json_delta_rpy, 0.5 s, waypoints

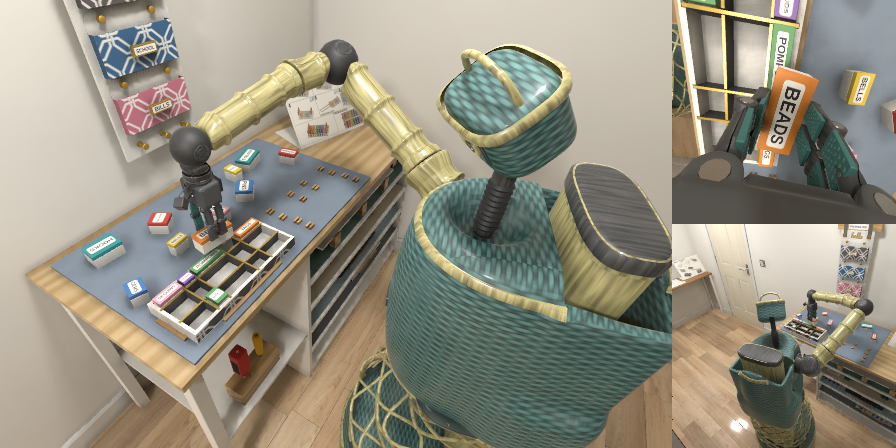R 676 -31 130, 0 0 -100, 92 -39 0, 41. Base. Camera 195 574 768, 18 -73 -66, -96 -27 3

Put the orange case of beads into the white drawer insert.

{"arm": {"position": {"x": -95.2, "y": 72.2, "z": -10.1}, "rotation": {"roll": 0.6, "pitch": 0.2, "yaw": 7.4}, "grip": 0.32}}
